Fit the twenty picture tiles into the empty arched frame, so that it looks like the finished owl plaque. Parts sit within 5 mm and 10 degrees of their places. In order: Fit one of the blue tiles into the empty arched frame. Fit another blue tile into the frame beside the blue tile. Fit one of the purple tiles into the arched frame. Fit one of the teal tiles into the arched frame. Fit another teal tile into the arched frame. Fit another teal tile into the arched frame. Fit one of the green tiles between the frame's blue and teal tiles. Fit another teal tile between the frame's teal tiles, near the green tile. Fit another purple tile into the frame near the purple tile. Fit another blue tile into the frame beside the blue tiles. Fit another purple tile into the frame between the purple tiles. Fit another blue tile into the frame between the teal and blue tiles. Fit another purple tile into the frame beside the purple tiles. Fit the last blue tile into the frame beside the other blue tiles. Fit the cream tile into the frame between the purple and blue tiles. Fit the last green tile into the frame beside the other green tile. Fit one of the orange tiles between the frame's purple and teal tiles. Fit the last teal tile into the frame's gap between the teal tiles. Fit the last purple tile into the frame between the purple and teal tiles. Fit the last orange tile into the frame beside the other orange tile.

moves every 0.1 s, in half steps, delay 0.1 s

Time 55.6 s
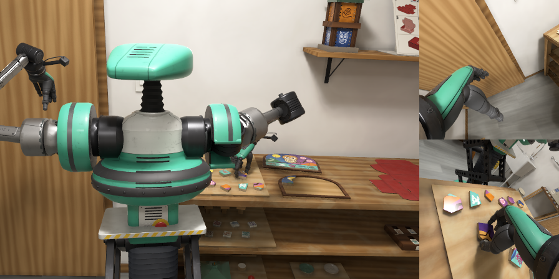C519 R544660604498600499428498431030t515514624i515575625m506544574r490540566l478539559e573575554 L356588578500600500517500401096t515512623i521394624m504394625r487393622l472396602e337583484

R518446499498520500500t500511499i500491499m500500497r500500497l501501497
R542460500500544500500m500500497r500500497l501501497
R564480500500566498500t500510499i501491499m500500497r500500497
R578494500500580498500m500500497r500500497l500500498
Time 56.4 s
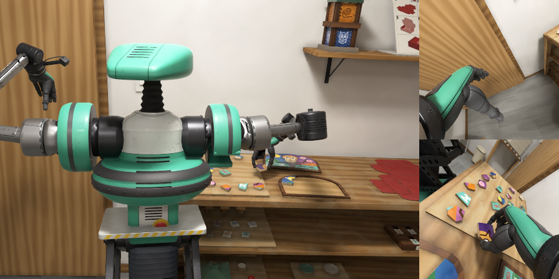C519 R566651605498600499400498505029t515516624i515575626m506544566r490540558l479540553e588582529 L356587578500600500517500401096t515512623i521394624m504394625r487393622l472396602e337583484

R578500502500588498500
R582500501500588498500t501509499m500501498r499501499l500501499
R584498499500588498500
R584498499500586498500e493534442
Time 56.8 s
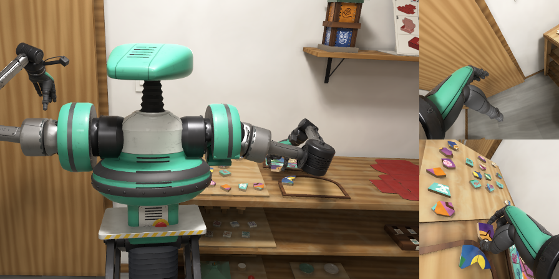C519 R583651605498600500422498562029t515515624i515575626m506545563r490541557l478541552e590603513 L356587578500600500517500401096t515512623i521394624m504394625r487393622l472396602e337583484

R584498499500586496500r500501499e495518452
R584496501500586496500e496510460
R584498501500588498500e496508468
R584500501502588498500e499500476
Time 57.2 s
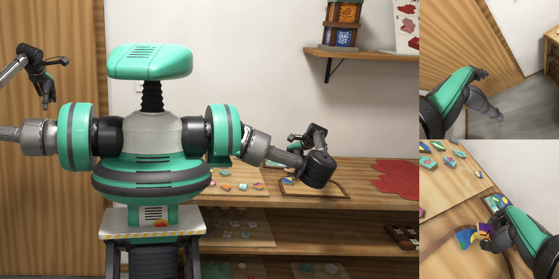C519 R600651605499600501473499596030t515515624i515575626m506545563r490542556l478542551e589609503 L356587578500600500517500401096t515512623i521394624m504394625r487393622l472396602e337583484

R582506501502586498500
R576510502502578498500
R566518500500570498500
R550518501500552496500
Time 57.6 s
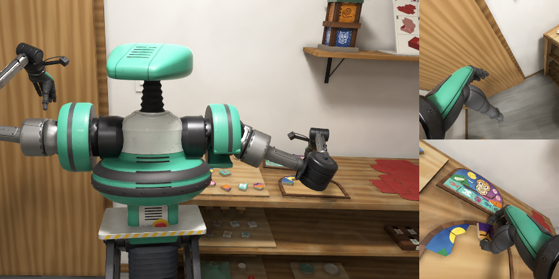C519 R616654606499600502530499595030t515515624i515575626m506545563r490542556l478542551e589609500 L356587578500600500517500401096t515512623i521394624m504394625r487393622l472396602e337583484

R532516502500534496500
R516512501500516498500
R506508500500506498500
hold
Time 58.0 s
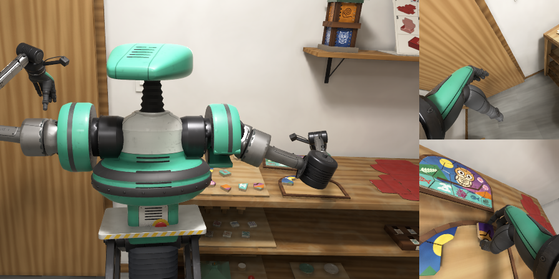C519 R622657606500600502550498586030t515515624i515575626m506545563r490542556l478542551e589608501 L356587578500600500517500401096t515512623i521394624m504394625r487393622l472396602e337583484

R500500500
hold
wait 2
R500502500498500502500
R500506500498498502500
